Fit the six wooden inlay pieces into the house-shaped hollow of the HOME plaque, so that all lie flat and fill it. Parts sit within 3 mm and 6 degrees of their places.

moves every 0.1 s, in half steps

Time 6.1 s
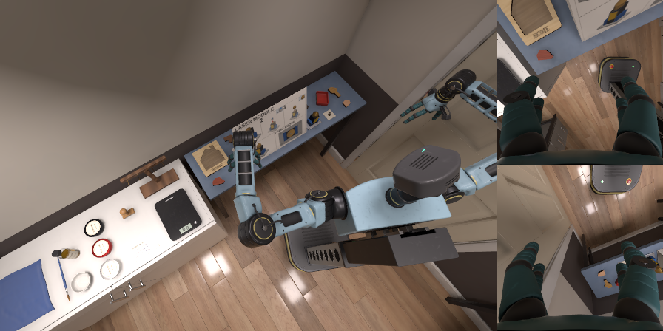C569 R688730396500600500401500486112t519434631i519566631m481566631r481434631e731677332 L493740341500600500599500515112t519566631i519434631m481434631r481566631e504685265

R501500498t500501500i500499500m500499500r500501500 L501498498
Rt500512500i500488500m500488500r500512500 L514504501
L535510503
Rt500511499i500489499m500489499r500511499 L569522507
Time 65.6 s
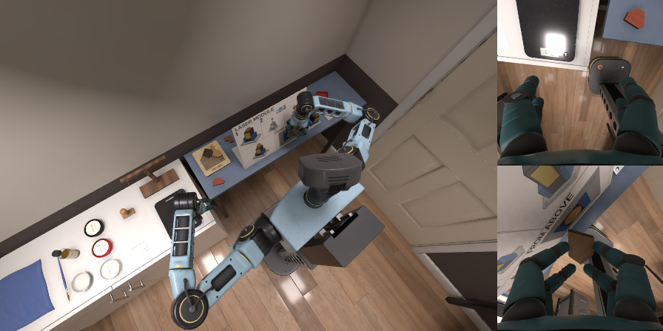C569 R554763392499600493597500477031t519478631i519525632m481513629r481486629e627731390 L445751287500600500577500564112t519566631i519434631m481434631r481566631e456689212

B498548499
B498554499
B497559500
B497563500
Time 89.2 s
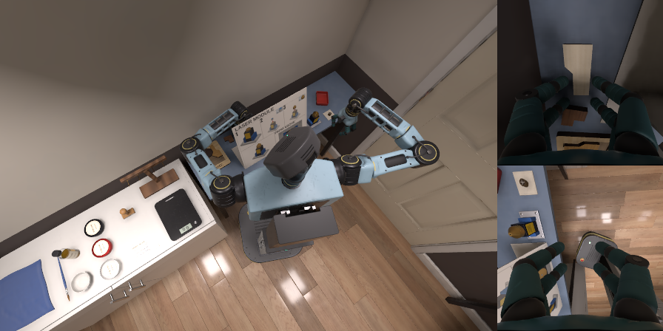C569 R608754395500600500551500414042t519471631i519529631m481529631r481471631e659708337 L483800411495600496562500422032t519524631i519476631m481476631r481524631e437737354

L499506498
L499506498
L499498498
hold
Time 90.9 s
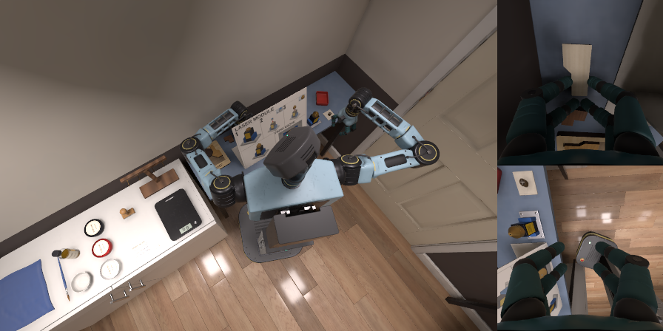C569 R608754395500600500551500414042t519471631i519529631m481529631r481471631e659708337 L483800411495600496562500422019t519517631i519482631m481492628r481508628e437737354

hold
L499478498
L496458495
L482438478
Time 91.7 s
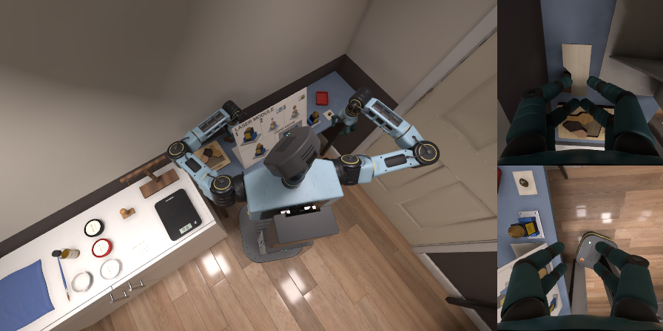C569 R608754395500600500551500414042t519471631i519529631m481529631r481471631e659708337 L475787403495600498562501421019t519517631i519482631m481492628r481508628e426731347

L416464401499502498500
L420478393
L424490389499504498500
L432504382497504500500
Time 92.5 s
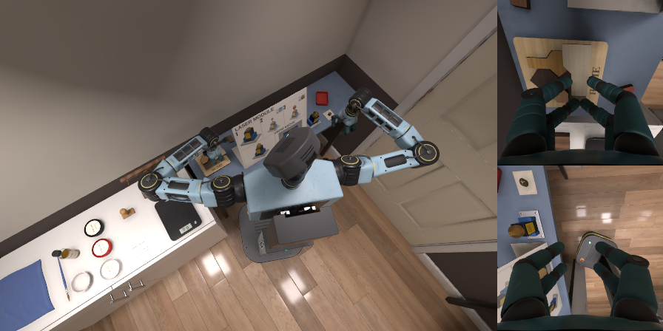C569 R608754394500600500551500414042t519471631i519529631m481529631r481471631e659708338 L452788366497600498558500418019t519517631i519482631m481492628r481508628e407721309

L483556457
L492540484
hold
hold
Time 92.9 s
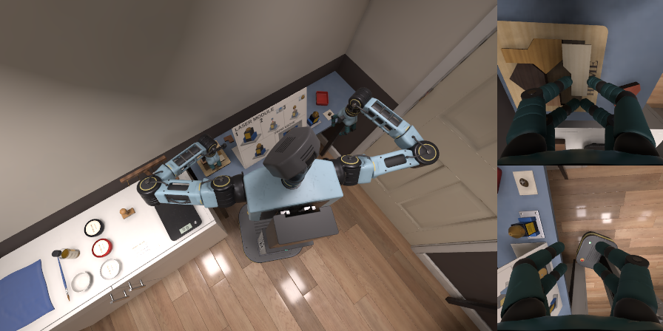C569 R608754395500600500551500414042t519471631i519529631m481529631r481471631e659708338 L450794363498600497557499418019t519517631i519482631m481492628r481508628e407721305

L500500497
hold
hold
L502504499503500500500
L503510500
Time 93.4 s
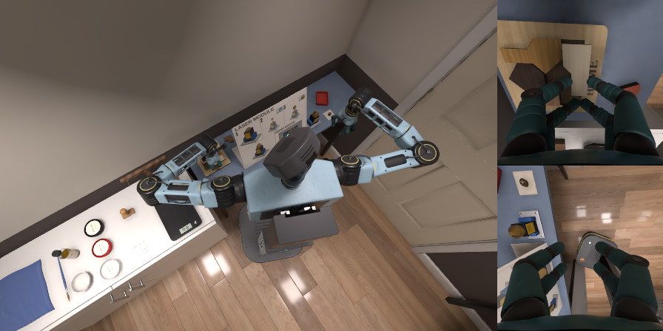C569 R608754395500600500551500414042t519471631i519529631m481529631r481471631e659708338 L450794363497600498558499418019t519517631i519482631m481492628r481508628e407721305

L504516499
L502516499
L500512500
L497506503
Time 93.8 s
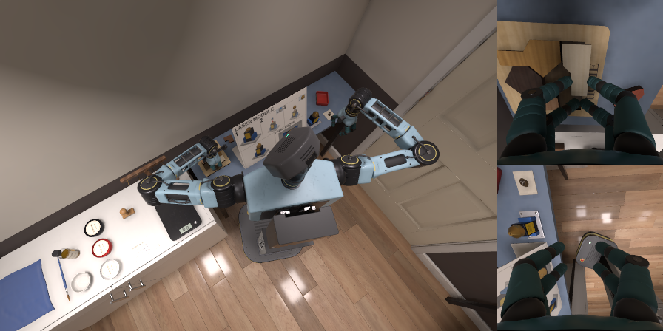C569 R608754395500600500551500414042t519471631i519529631m481529631r481471631e659708338 L450797363497600498558500418019t519517631i519482631m481492628r481508628e407722305

L497502505
L495500507
L495500507
L495500507
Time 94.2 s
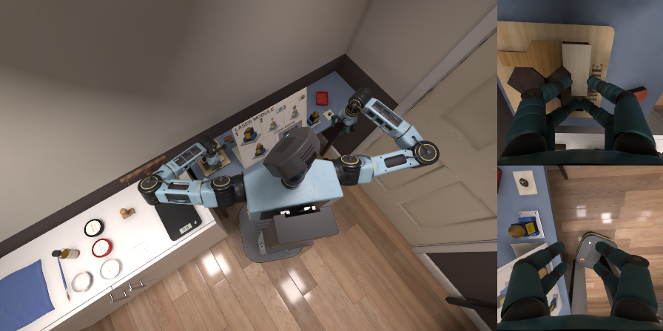C569 R608754395500600500551500414042t519471631i519529631m481529631r481471631e659708338 L450797364497600498557500418019t519517631i519482631m481492628r481508628e407722306

L497502503501500502500
L498504501
hold
hold
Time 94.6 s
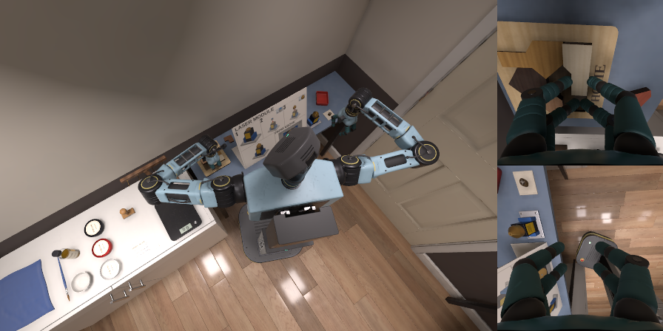C569 R608754395500600500551500414042t519471631i519529631m481529631r481471631e659708338 L449798365497600499557501418019t519517631i519482631m481492628r481508628e407722307

hold
Lt500495499i500508498
Lt500498499i500503499
Lt500501500i500499500m500499500r500501500
Lt500503500i500497500m500497500r500503500
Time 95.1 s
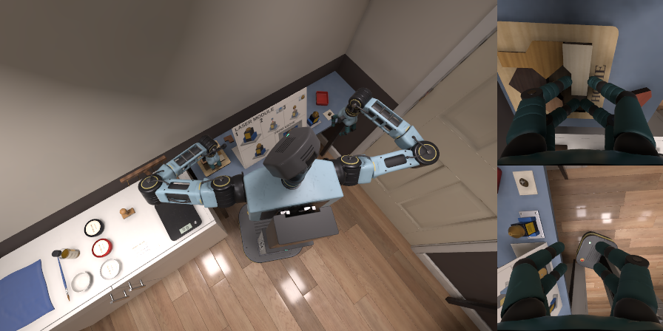C569 R608754395500600500551500414042t519471631i519529631m481529631r481471631e659708338 L449798365497600499557501418021t519518631i519481632m481492628r481508628e407722307

Lt500504500i500496500m500496500r500504500
Lm500496500r500504500
Li500499500
hold
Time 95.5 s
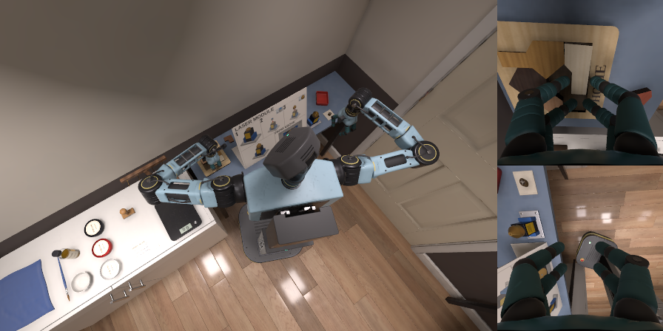C569 R608754395500600500551500414042t519471631i519529631m481529631r481471631e659708338 L449798365497600499557501418028t519522631i519478632m481488628r481512628e407722307

Lt500501500
L504498499494500499500
L510498502492500499500
L514498504487500500500t500499500m500497501r500503501
L517498504487500500500i500501500m500495502r500505502
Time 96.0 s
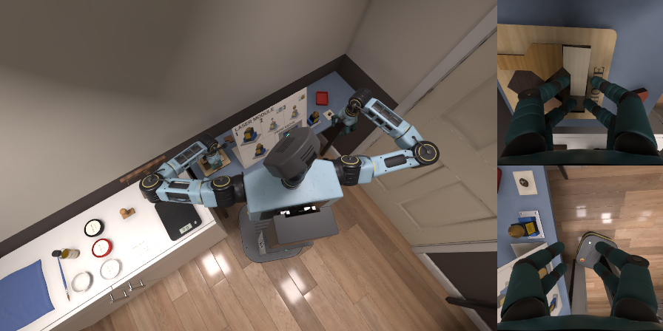C569 R608754395500600500551500414042t519471631i519529631m481529631r481471631e659708338 L451798365497600495557497418028t519522631i519478632m481487628r481513628e408724309

Lm500494502r500506502
L507500499m500495502r500505502
L503500495
L503500495
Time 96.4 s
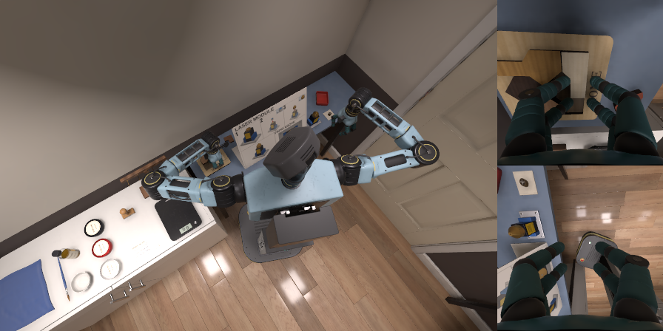C569 R608754395500600500551500414042t519471631i519529631m481529631r481471631e659708338 L452798366497600491558494418027t519521631i519478632m481482631r481518631e408725312

Li500501499
L502500496r500501500
Li500502499
hold
Li500503499
Lm500499500
L497488500t500512500i500490499m500485500r500513500
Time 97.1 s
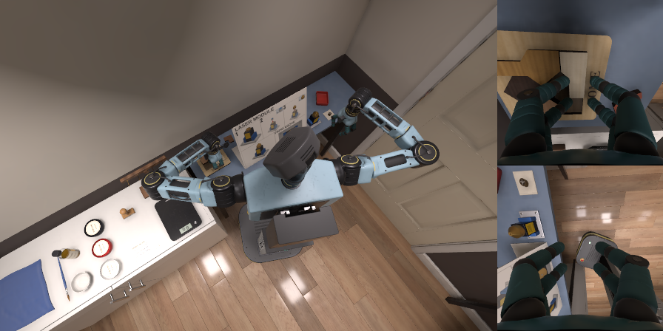C569 R608754395500600500551500414042t519471631i519529631m481529631r481471631e659708338 L452798365497600491558494418027t519521631i519478631m481481631r481520631e408725312

L493468501t500516500i500483499m500478499r500517500
L498450520500500503500m500482499
L512438550499498506500i500492500m500492500
L530442581501498507500m500499500r500504500
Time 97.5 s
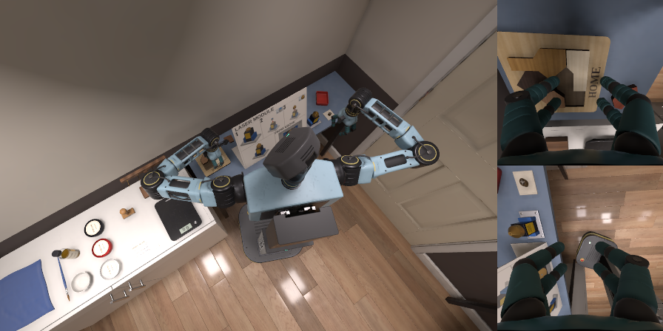C569 R608754394500600500551500414042t519471631i519529631m481529631r481471631e659708338 L452791368496599491558495419057t519536631i519463630m481462631r481535631e408724313

L544454604499498508500i500500501e536526613
L554474616499500508500m500501500e550524627
L558494618500500510500
L555510608502500509500
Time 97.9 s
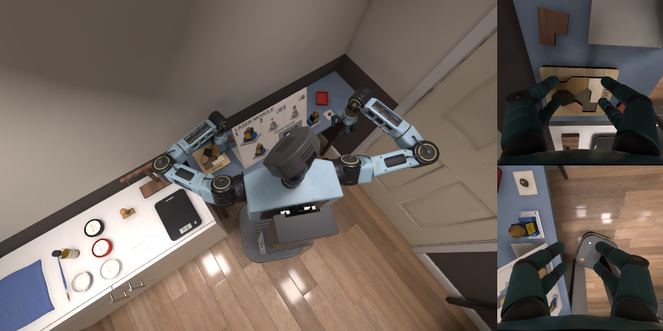C569 R608754395500600500551500414042t519471631i519529631m481529631r481471631e659708338 L460786386492599490559496419058t519537631i519462631m481462631r481537631e416729333

L545520587502502509500
L533520559504502507500
L518514532
hold
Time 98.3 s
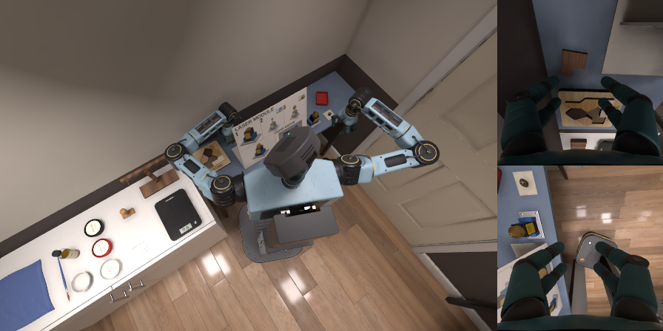C569 R608754395500600500551500414042t519471631i519529631m481529631r481471631e659708337 L466789398487599490558499419058t519537631i519463631m481462631r481537631e424731345

hold
hold
hold
L494514502
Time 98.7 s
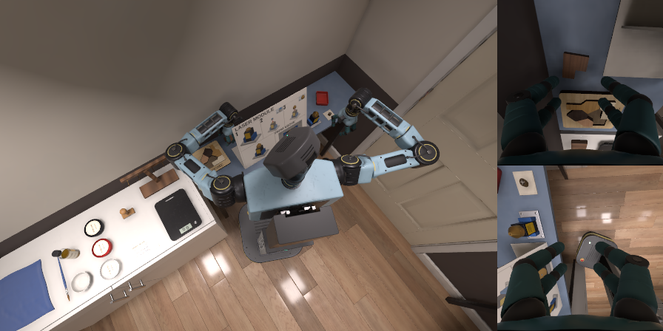C569 R608754395500600500551500414042t519471631i519529631m481529631r481471631e659708337 L466789399487599491558500419058t519537631i519463631m481462631r481537631e425731345

L491528508
L491542508
L493548504
L497542500
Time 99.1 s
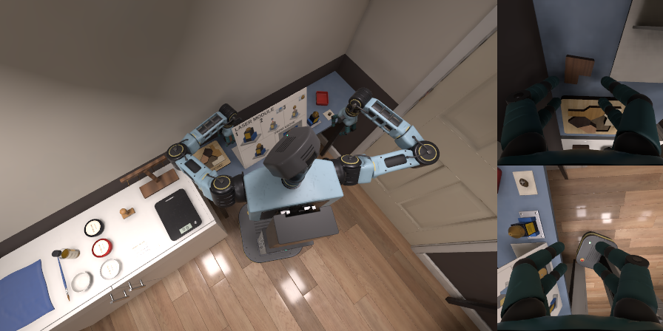C569 R608754395500600500551500414042t519471631i519529631m481529631r481471631e659708337 L465795400487599491558500419058t519537631i519463631m481462631r481537631e425733345

L500534497
L506518492
L511508485
L515502480
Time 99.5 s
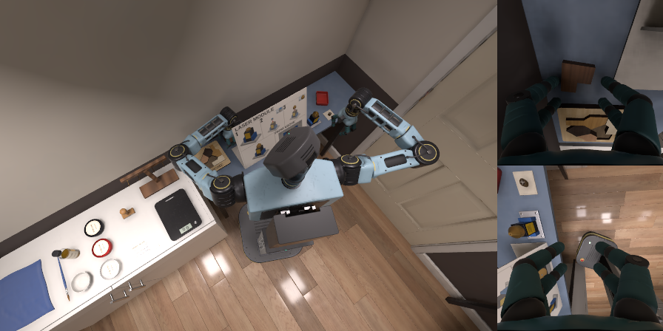C569 R608754395500600500551500414042t519471631i519529631m481529631r481471631e659708337 L466799399487599491558500419058t519537631i519463631m481462631r481537631e426735345

L515500480
L510494487
L502484496
L490474503499506498500
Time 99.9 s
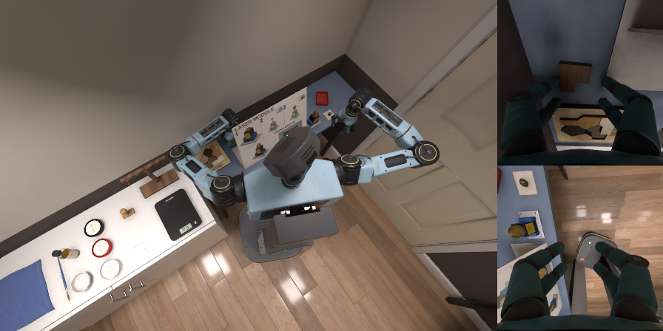C569 R608754395500600500551500414042t519471631i519529631m481529631r481471631e659708337 L468798397487599491558501419058t519537631i519463631m481462631r481537631e425735345

L479466507499512498500
L472468510500520500500
L469474510500526500500
L475486508500522500500
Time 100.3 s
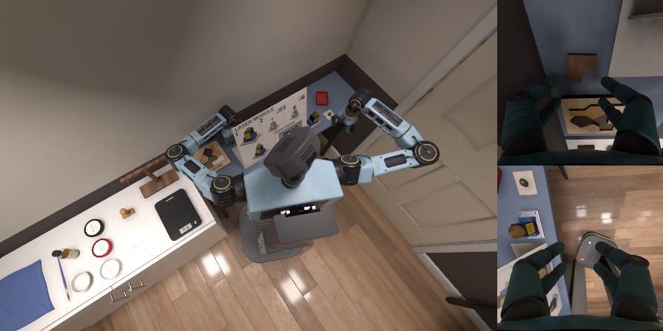C569 R608754395500600500551500414042t519471631i519529631m481529631r481471631e659708337 L465794399486599492552500415058t519537631i519463631m481462631r481537631e424732344

hold
hold
hold
hold
L499506498500496500500t500494500i500506500m500506500r500494500
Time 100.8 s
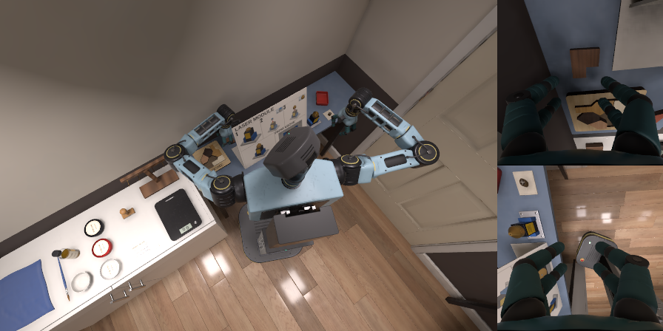C569 R608754395500600500551500414042t519471631i519529631m481529631r481471631e659708337 L462793400486599493545500411058t519537631i519463631m481462631r481537631e423732343

L497514497500492500500t500488500i500512500m500512500r500488500
L496524498501490502500i500512500m500512500r500488500
L496530498501490502500t500497499i500505499m500505499r500495499
L499530498t500494499i500509498m500509498r500491498
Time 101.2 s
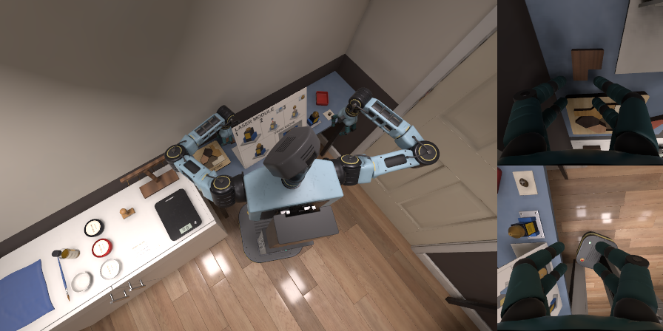C569 R608754395500600500551500414042t519471631i519529631m481529631r481471631e659708337 L462796400486599492549500413037t519526631i519473631m481473631r481526631e424733343

L499524498t500499500i500503499m500501500r500498500
L499514498t500495500i500507499m500505500r500494499
Lt500501501i500499501m500498501r500502501
L500502497m500500501r500502501
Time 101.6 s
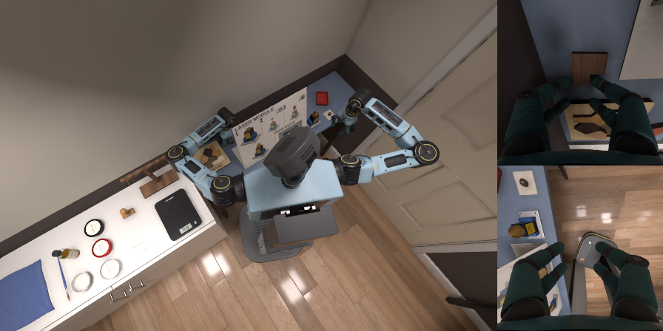C569 R608754395500600500551500414042t519471631i519529631m481529631r481471631e659708337 L462799400486599492550500414028t519523631i519478630m481477630r481522630e424734343

Lt500501500
hold
hold
Lt500488500i500512500m500512500r500488500
hold
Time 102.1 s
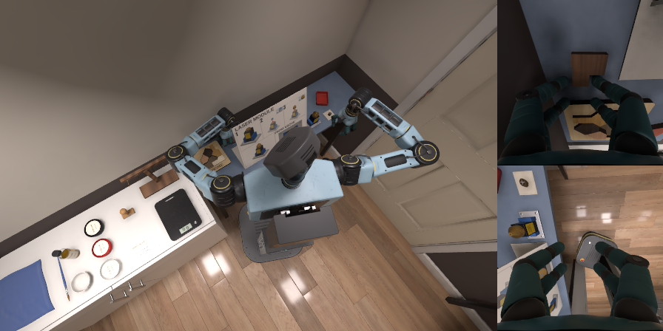C569 R608754395500600500551500414042t519471631i519529631m481529631r481471631e659708337 L462800400486599492550500414027t519521631i519478631m481478631r481522631e424734343

Lt500496500i500503499m500503499r500496499
Lt500498498i500506497m500504498r500496498
Lt500497497i500509496m500505497r500495497
Lt500494498i500511497m500507498r500493498
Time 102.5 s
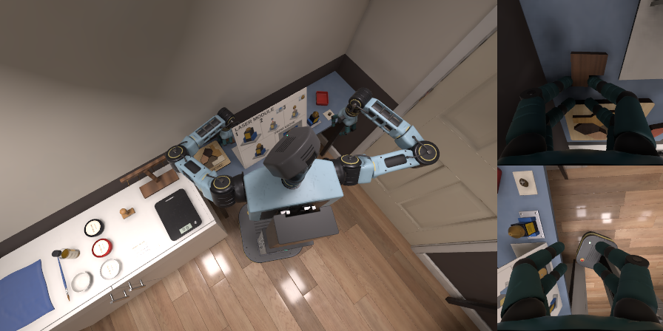C569 R608754395500600500551500414042t519471631i519529631m481529631r481471631e659708338 L462800400486599492550500414020t519518631i519482631m481485630r481515630e424734343

hold
Li500509498
hold
Li500509497
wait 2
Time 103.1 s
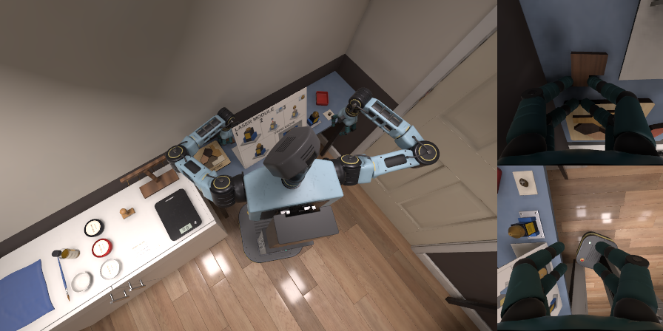C569 R608754395500600500551500414042t519471631i519529631m481529631r481471631e659708337 L462800400486599492550500414019t519517631i519482631m481491628r481509629e424734343

L499478498
L499458496500494500500
L502436477502466499500
L504428455500434500500
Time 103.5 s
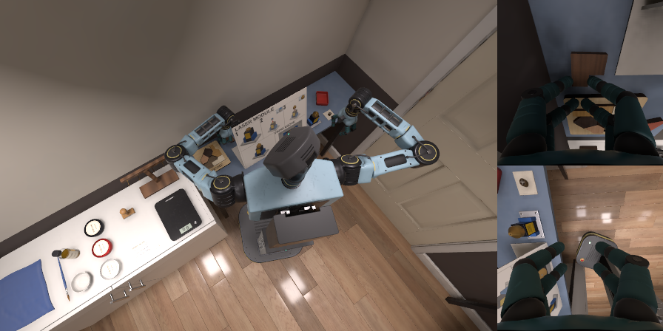C569 R608754395500600500551500414042t519471631i519529631m481529631r481471631e659708337 L462796399486599492552501415019t519517631i519482631m481491628r481509628e423732343

L505434437500402500500
L500446428499384498500
L494462427499376498500
L490472428497372500500
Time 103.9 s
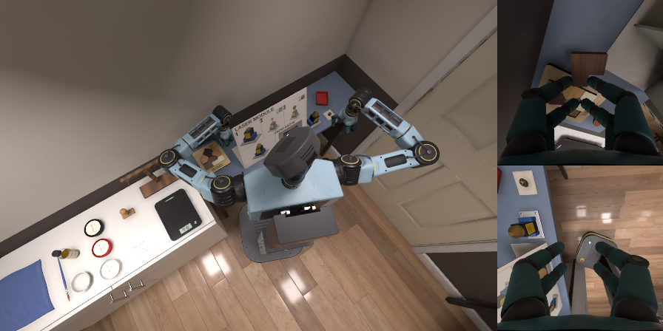C569 R608754395500600500551500414042t519471631i519529631m481529631r481471631e659708337 L463785388494599487592501461019t519517631i519482631m481491628r481509628e418730336

L488482432497372500500
L485488437497370500500
L481494443497370500500
L478496448497370500500
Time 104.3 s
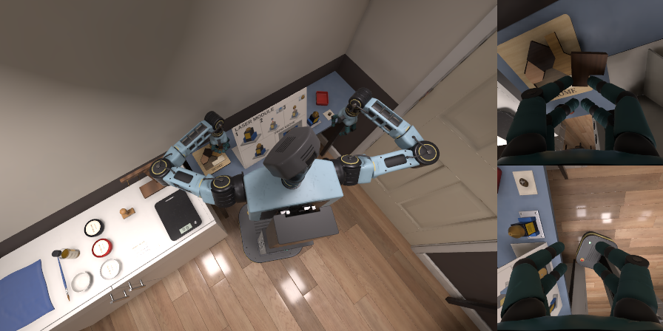C569 R608754395500600500551500414042t519471631i519529631m481529631r481471631e659708338 L461782378505599486595500532019t519517631i519482631m481491628r481509628e412728325

L475500453497372500500
L473502458499372498500
L473506460499372498500
L472508463500372500500
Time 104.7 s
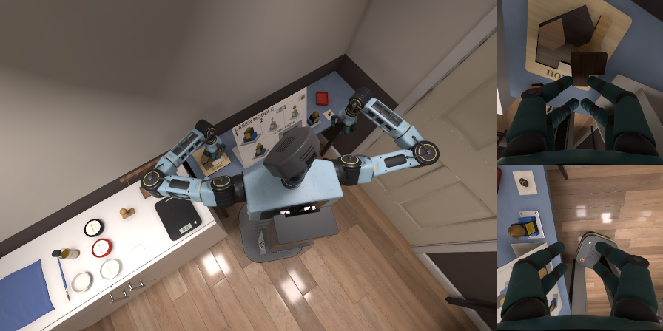C569 R608754395500600500551500414042t519471631i519529631m481529631r481471631e659708338 L457783371514599492549500587019t519517631i519482631m481491628r481509628e408723311

L472512466497372500500
L472516466497374500500
L472524469497376500500
L474532472498384501500
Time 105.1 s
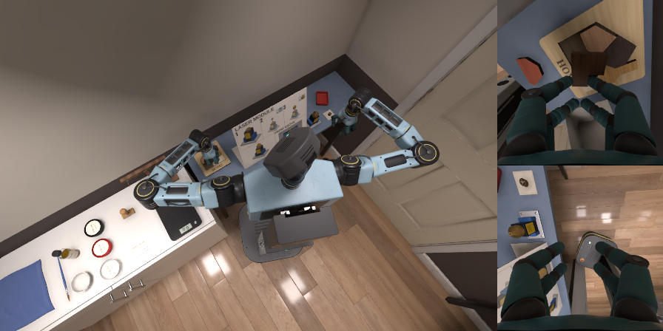C569 R608754395500600500551500414042t519471631i519529631m481529631r481471631e659708338 L452785366515599503478501598019t519517631i519482631m481491628r481509628e407716299

L481542480500416500500
L488546489500452500500
L495536494
hold
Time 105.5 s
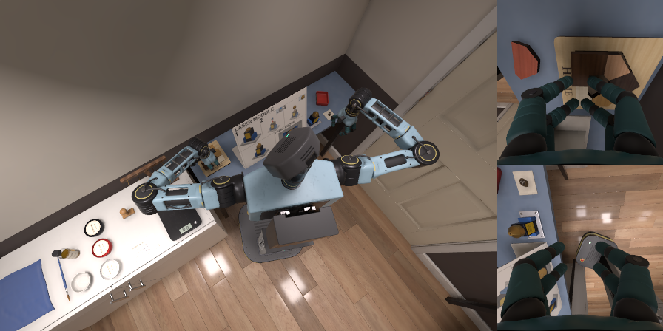C569 R608754394500600500551500414042t519471631i519529631m481529631r481471631e659708338 L450792364514599508445501583019t519517631i519482631m481491628r481509628e407715296

hold
hold
hold
L504506499500500503500
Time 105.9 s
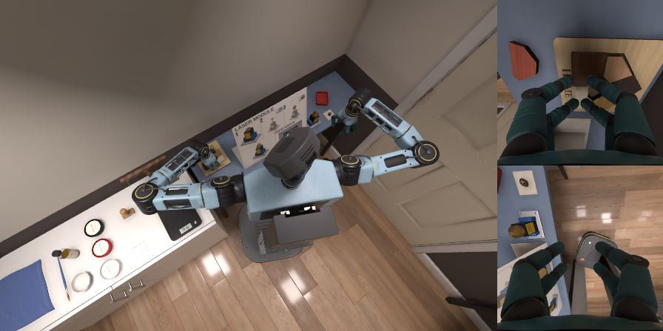C569 R608754395500600500551500414042t519471631i519529631m481529631r481471631e659708338 L450793364513599508444501583019t519517631i519482631m481491628r481509628e407715296

L507512499501500504500
L507516499501500504500
L504516499
L501512502
